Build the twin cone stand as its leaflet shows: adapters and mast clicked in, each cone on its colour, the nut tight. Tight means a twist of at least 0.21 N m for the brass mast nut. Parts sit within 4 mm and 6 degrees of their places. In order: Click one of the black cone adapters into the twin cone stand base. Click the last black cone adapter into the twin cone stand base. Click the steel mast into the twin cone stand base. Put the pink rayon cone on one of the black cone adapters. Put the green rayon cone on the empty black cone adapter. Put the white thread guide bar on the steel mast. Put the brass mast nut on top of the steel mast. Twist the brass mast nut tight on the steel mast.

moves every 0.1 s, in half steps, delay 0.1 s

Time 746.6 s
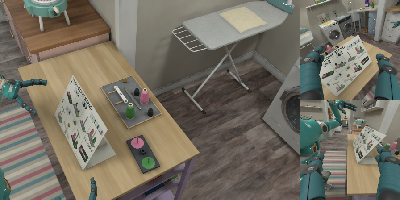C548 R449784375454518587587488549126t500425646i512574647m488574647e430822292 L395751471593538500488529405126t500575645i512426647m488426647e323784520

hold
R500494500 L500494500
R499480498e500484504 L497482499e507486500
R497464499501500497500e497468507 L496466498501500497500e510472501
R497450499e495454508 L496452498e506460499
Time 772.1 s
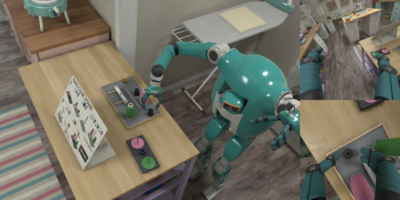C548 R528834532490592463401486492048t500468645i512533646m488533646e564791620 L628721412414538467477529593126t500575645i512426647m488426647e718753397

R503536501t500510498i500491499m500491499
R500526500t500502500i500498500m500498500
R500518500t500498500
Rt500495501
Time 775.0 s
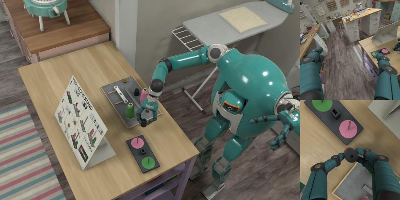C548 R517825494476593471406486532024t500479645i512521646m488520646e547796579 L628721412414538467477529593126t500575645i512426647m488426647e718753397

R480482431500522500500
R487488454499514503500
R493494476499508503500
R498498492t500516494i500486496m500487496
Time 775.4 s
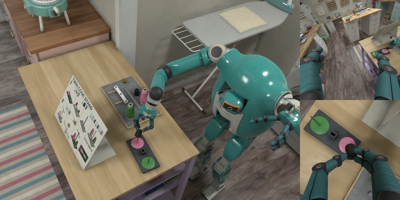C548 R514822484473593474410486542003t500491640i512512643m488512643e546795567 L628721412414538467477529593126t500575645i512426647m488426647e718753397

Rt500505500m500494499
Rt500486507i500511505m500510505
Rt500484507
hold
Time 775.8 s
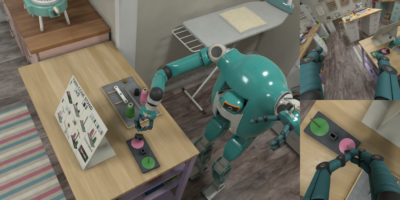C548 R514822483472592474411485543002t500491642i512511645m488510645e546795565 L628721412414538467477529593126t500575645i512426647m488426647e718753397

Ri500504501
hold
R500500500500502500500i500501500m500502500
R498502501501506497500
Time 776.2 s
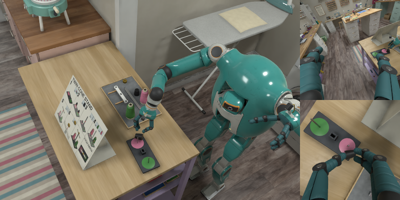C548 R514822483472592474411485543017t500482645i512517647m488516647e546795566 L628721412414538467477529593126t500575645i512426647m488426647e718753397

R497502502501510495500t500497500i500503500m500504500
R493502504502520492500
R491504508505528488500t500495500i500505500m500505500
R491508508505530488500
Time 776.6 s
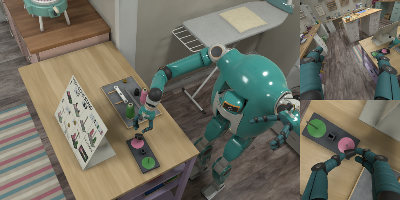C548 R513822484474594478416489552023t500479645i512520647m488520647e546795564 L628721412414538467477529593126t500575645i512426647m488426647e718753397

R491510505503530486500t500495500i500505500m500505500
R495512503505532485500i500504500
R497512502506532487500t500495500i500505500m500505500
R497514499505532488500i500504500
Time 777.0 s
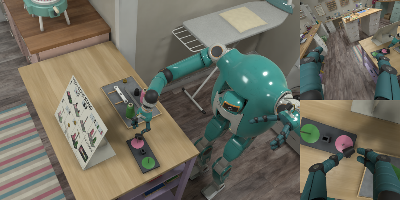C548 R511825485480597487429495570034t500474645i512525647m488525647e546794559 L628721412414538467477529593126t500575645i512426647m488426647e718753397

R497514499503532486500t500495500i500505500m500505500
R499514498503532486500t500496500i500504500m500504500
R499516498505532488500t500495500i500505500m500505500
R499516498505532488500t500496500i500504500m500504500
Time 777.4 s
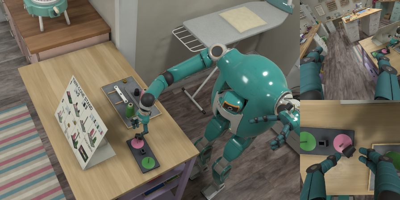C548 R511828485488599494448499585044t500469645i512530647m488530647e548794553 L628721412414538467477529593126t500575645i512426647m488426647e718753397

R498514501505530485500t500495500i500505500m500505500
R498514501503530486500
R499514498503528489500t500497500i500504500m500504500
R499510498502520492500t500498500
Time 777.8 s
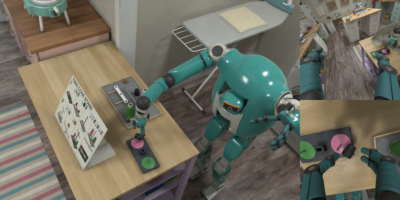C548 R511831485497600498469501595054t500464645i512535647m488535647e549794548 L628721412414538467477529593126t500575645i512426647m488426647e718753397

R500506500502512496500
R500502500
hold
hold
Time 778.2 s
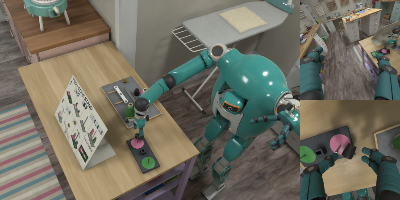C548 R511833485500600500476500597057t500462645i512537647m488537647e549794546 L628721412414538467477529593126t500575645i512426647m488426647e718753397

hold
R500500500499494498500
R500500500499488498500
R500500500499480498500
R500500500498470497500
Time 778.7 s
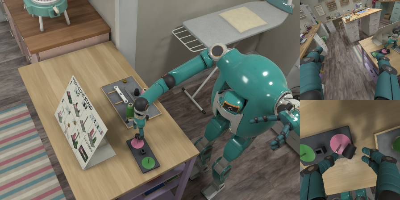C548 R511832485500600499472501596057t500462645i512537647m488537647e549793546 L628721412414538467477529593126t500575645i512426647m488426647e718753397

R501502502496464498500
R501502502496464498500i500499500e491490512
R501502502498464497500
R500498500498462497500
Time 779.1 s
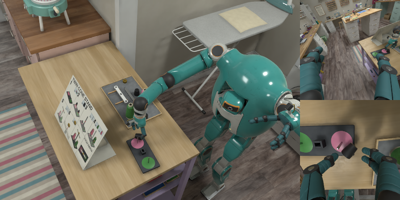C548 R511833485503600498449503586057t500462645i512537647m488537647e548792548 L628721412414538467477529593126t500575645i512426647m488426647e718753397

R500502500495462496500
R498500501495464496500
R500500500498464497500
R500500500498462497500t500501500i500499500m500499500
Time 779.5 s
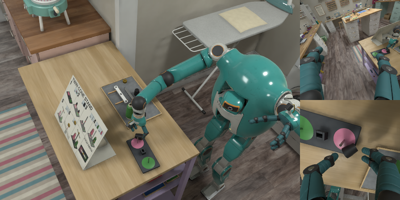C548 R511833485506600496428507569057t500462645i512536647m488537647e547790549 L628721412414538467477529593126t500575645i512426647m488426647e718753397

R500502500496462498500i500499500
R500502500496464498500i500500499
R502502499496466498500i500501500
R500504500498468497500i500499500
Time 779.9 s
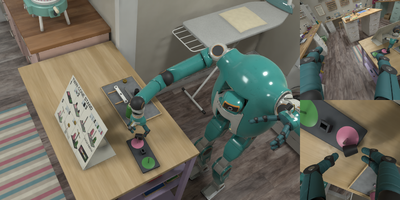C548 R512833485509599496412510546056t500463645i512536647m488536647e546789548 L628721412414538467477529593126t500575645i512426647m488426647e718753397

R501514502498476497500t500504500i500497500m500497500
R500522500499486498500t500503500i500497500
R500530500t500503500
R500532500t500500501i500500501m500499500
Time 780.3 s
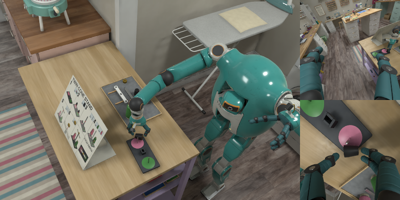C548 R512836485512599496405513529052t500465645i512534646m488535647e546789548 L628721412414538467477529593126t500575645i512426647m488426647e718753397

R500526500t500501500i500499500m500499500
R500516500t500499500
Rt500500499
hold
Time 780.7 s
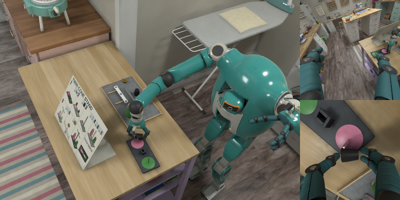C548 R512841485512599497405513529050t500466646i512533647m488533647e547790548 L628721412414538467477529593126t500575645i512426647m488426647e718753397

Rt500504500i500496500m500496500
Rt500511500i500489500m500488500
Rt500502500i500499500m500499500
Rt500504499i500496499m500496499
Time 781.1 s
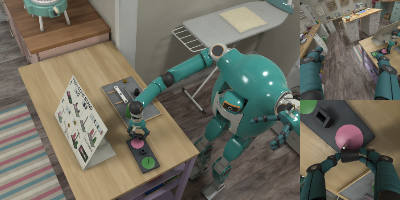C548 R512841485512599497405513529038t500472645i512527647m488527647e547791548 L628721412414538467477529593126t500575645i512426647m488426647e718753397

Rt500507498i500494498m500494498
Rt500512497i500490498m500490498
Rt500510498
hold
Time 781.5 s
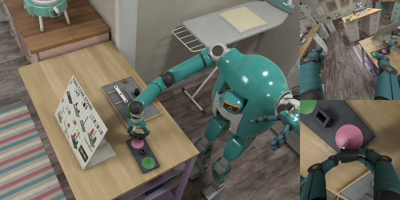C548 R512841485512599497405513529034t500474645i512525646m488526646e547791548 L628721412414538467477529593126t500575645i512426647m488426647e718753397

hold
R501494502
R502488503500498500500
R512482509500496500500
R527480514500492500500
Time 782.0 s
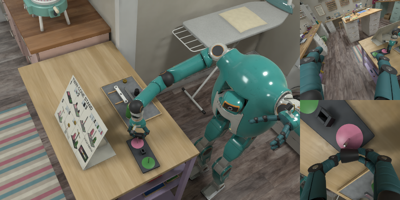C548 R512839486512599497405512528034t500474645i512525646m488526646e547790548 L628721412414538467477529593126t500575645i512426647m488426647e718753397

R547486521499486498500e493508546
R565494524499480498500e488502558
R576504527500476500500e488498558
R578508526502474499500e491494552
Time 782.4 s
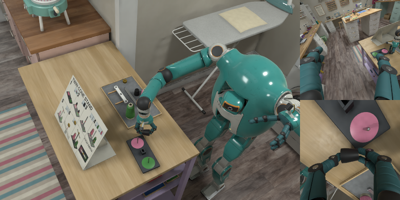C548 R523837490512599497402512516034t500474645i512525646m488526646e545792557 L628721412414538467477529593126t500575645i512426647m488426647e718753397

R570514524501478497500e497502539
R555518518501486497500
R538524513501492497500
R525524506
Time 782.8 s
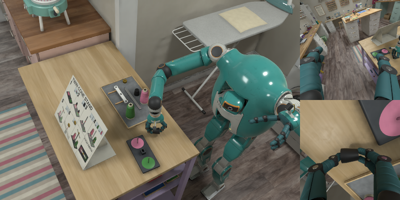C548 R537840495512599500401512503034t500474645i512525646m488526646e545793566 L628721412414538467477529593126t500575645i512426647m488426647e718753397

R515520502
R507512500
R502506499
hold
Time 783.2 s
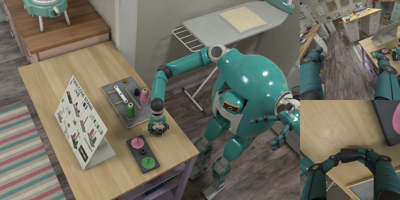C548 R540844495513599500401513502034t500474645i512525646m488526646e546795568 L628721412414538467477529593126t500575645i512426647m488426647e718753397

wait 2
R500502500
R500504500
R500508500
R500510500
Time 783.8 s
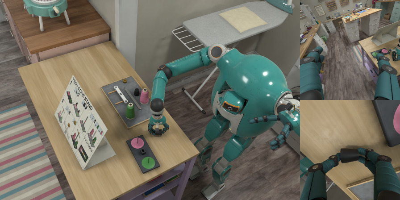C548 R540844495513599500401513502034t500474645i512525646m488526646e546796567 L628721412414538467477529593126t500575645i512426647m488426647e718753397

R501510502
R500500500
hold
R500500500
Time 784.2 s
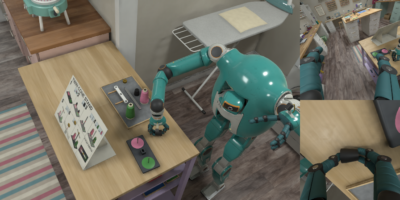C548 R540845495513599500401513502034t500474645i512525646m488525646e547796568 L628721412414538467477529593126t500575645i512426647m488426647e718753397

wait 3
Rt500508498i500494499m500494499
Rt500503499i500497499m500497499
Rt500499500i500501500m500501500
Rt500498500i500502500m500502500
Rt500497500i500503500m500503500
Rt500496500i500504500m500504500
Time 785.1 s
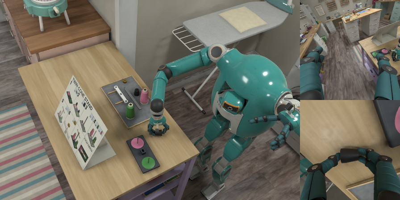C548 R540845495513599500401513502038t500472645i512527646m488527646e547796567 L628721412414538467477529593126t500575645i512426647m488426647e718753397

Rt500495500i500505500m500505500
hold
Ri500503500
hold
hold
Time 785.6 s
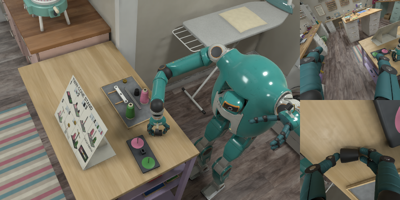C548 R540845495513599500401513502049t500467645i512533646m488532646e547796568 L628721412414538467477529593126t500575645i512426647m488426647e718753397

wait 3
R500492500
R500482500
R499474498502506499500e489478497
R499472498505512497500m500501500e483466494
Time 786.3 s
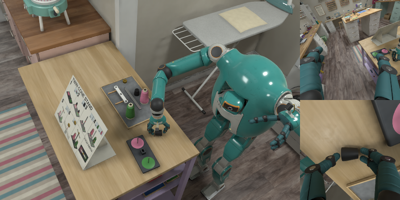C548 R540843495513599500401513502049t500467645i512533646m488532646e546795567 L628721412414538467477529593126t500575645i512426647m488426647e718753397

R497476499508520493500e482464490
R497486499513526490500e485470486
R497492499514530489500e489474481
R497496499514532489500t500499500i500501500e490474483
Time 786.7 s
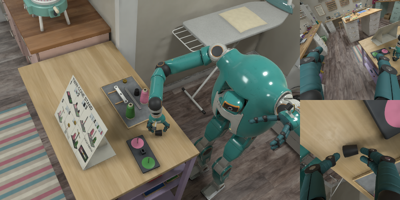C548 R539838495519598505403517519049t500466645i512533646m488533646e543788565 L628721412414538467477529593126t500575645i512426647m488426647e718753397

R497496499514534489500
R497498499514534489500
R497498499514534489500e494482482
R497498499515534491500m500501500
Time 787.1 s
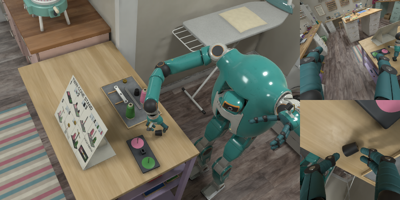C548 R539838495529595509413522545050t500466645i512533646m488533646e542785562 L628721412414538467477529593126t500575645i512426647m488426647e718753397

R496498500515534491500
R497500499516532488500
R495496499514532489500e498488485
R497498499514534489500t500499500i500501500e494478490
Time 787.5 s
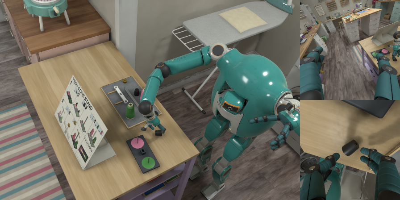C548 R539837495539591512429521567051t500466645i512533646m488534646e541783558 L628721412414538467477529593126t500575645i512426647m488426647e718753397

R497498499514534489500
R497498499514534489500
R497498499514532489500
R497498502514532489500m500501500
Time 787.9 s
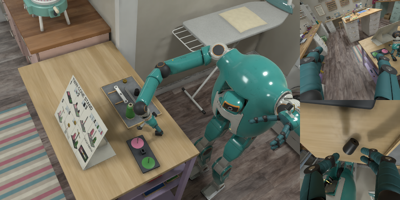C548 R538837495549586511450518585052t500465645i512534646m488534646e541780556 L628721412414538467477529593126t500575645i512426647m488426647e718753397

R497498502514534489500
R498498501516534488500
R497498499517532490500
R497498499515532491500
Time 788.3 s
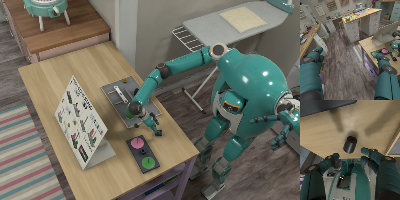C548 R538836495559581507474510596052t500465645i512534646m488534646e541781555 L628721412414538467477529593126t500575645i512426647m488426647e718753397

R498498501513532490500
R497500502513528490500
R498500501509520492500
R499500498505512497500
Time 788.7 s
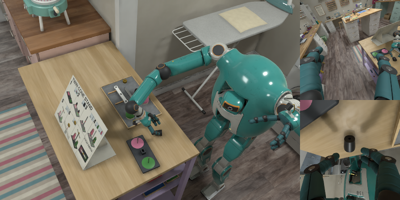C548 R537836495565576502496501600052t500465645i512534646m488534646e542782554 L628721412414538467477529593126t500575645i512426647m488426647e718753397

R500500500502506499500
hold
hold
hold
R500506500
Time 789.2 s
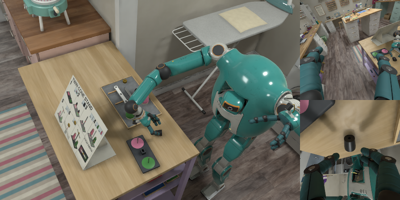C548 R538835495566575500500500600052t500465645i512534646m488534646e542783555 L628721412414538467477529593126t500575645i512426647m488426647e718753397

R500512500
R502522499t500505500i500496500m500496500
R503530498t500503500i500497500m500497500
R504536500t500504500i500497500m500497500
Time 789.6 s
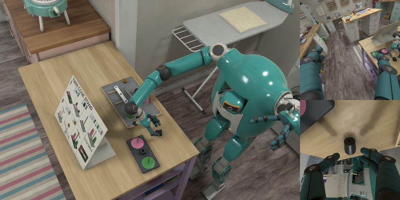C548 R538839495566575500500500600048t500467645i512533646m488533646e542784554 L628721412414538467477529593126t500575645i512426647m488426647e718753397

R504534500t500510498i500492499m500492499
R503526501t500503500i500498500m500497500
R500516500t500498501m500500501
Rm500502501
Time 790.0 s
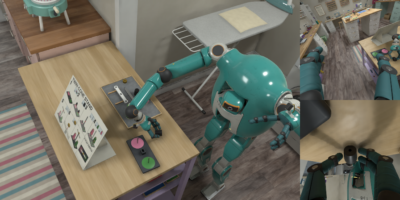C548 R539845495566575500500500600038t500473644i512528646m488528646e544787553 L628721412414538467477529593126t500575645i512426647m488426647e718753397

Ri500502501
R500504500
Rt500509500i500493501m500491500
Rt500512500i500489501m500488500
Rt500511500m500492500
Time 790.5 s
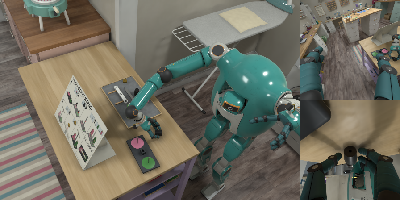C548 R538845495566575500500500600035t500474646i512528647m488525647e544787552 L628721412414538467477529593126t500575645i512426647m488426647e718753397

Rt500505498i500494498m500495498
Rt500512494i500490496m500489495
Rt500519491i500486495m500482493
hold
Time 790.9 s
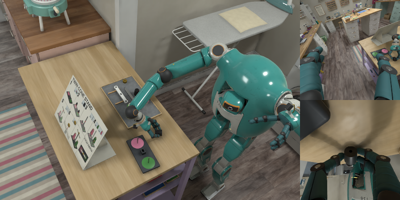C548 R539845495566575501500500600026t500479645i512522646m488523646e544787552 L628721412414538467477529593126t500575645i512426647m488426647e718753397

Rt500519493i500486496m500481494
hold
hold
R499496498
R499488498499500503500
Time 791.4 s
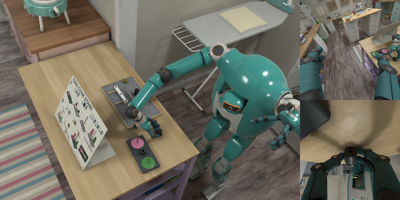C548 R539845495566575500500500600025t500479645i512522646m488523646e544787553 L628721412414538467477529593126t500575645i512426647m488426647e718753397

R498476497497498507500t500516494i500489497m500484495
R496468498495496512500t500513495i500492498m500487496e487478522
R492470495492494518500
R490474494489492525500
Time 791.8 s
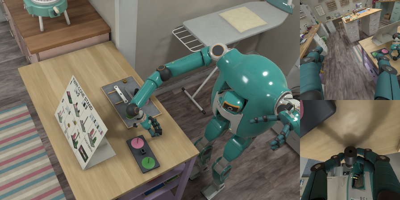C548 R538841494562578500498502600026t500479645i512522646m488522646e542784555 L628721412414538467477529593126t500575645i512426647m488426647e718753397

R490480492487490529500
R489482493488488530500
R488484491488488530500
R488484491486488531500
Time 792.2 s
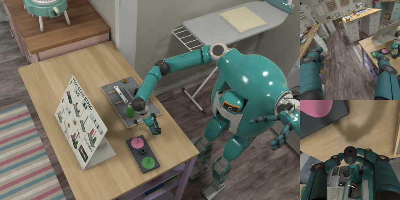C548 R535837493545589497490509599026t500479645i512522646m488522646e540780562 L628721412414538467477529593126t500575645i512426647m488426647e718753397

R489486493486488531500
R489486493486490531500
R486488492486490531500
R486488492486488531500
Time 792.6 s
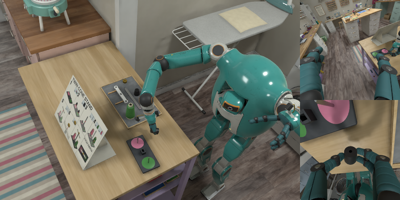C548 R532833491523597490478515597026t500479645i512522646m488522646e539778568 L628721412414538467477529593126t500575645i512426647m488426647e718753397

R486488492488488530500
R486488492488490530500
R487488489486490531500
R486488492487488533500e497488523
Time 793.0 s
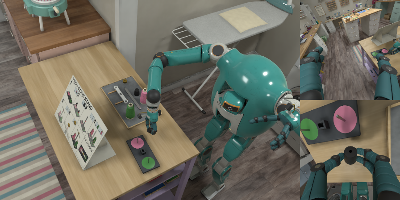C548 R528831489501598482467517593026t500479645i512522646m488522646e539776572 L628721412414538467477529593126t500575645i512426647m488426647e718753397

R486490492487488533500
R486490492486488531500
R488488491486488531500
R486488492486490531500
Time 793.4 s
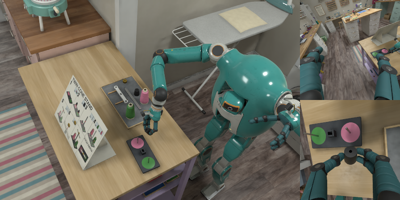C548 R525828486479593471454517587026t500479645i512522646m488522646e538775577 L628721412414538467477529593126t500575645i512426647m488426647e718753397

R486490492486490531500
R485492490486488531500
R485494490489488532500
R485494490487488533500e513534518
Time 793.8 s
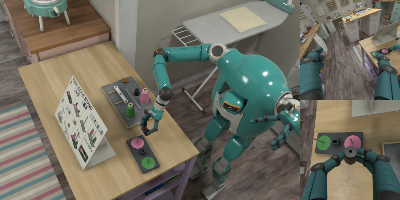C548 R521826484461583460444513582026t500479645i512522646m488522646e539776582 L628721412414538467477529593126t500575645i512426647m488426647e718753397

R485494490486488531500e519548521
R483494491486490531500t500514495m500486496e524550521
R485492490487490529500t500513495i500492498e525546518
R489496493489490525500t500515494i500490497m500485495e524546516
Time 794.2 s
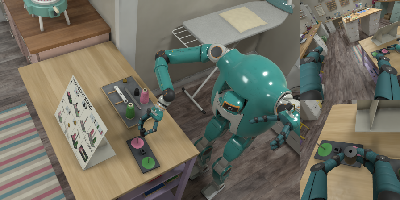C548 R517824482446567449435506576026t500479645i512522646m488522646e543784586 L628721412414538467477529593126t500575645i512426647m488426647e718753397

R491500496492494518500t500514495i500492498m500486495e519538512
R493498497495496512500t500513495e513526506
Rm500486496
hold
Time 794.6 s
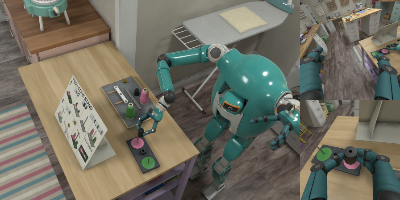C548 R515823481441556442430500572026t500479645i512522646m488522646e547792588 L628721412414538467477529593126t500575645i512426647m488426647e718753397

hold
R495504496501500502500
R489506490504500502500
R485508486507500503500
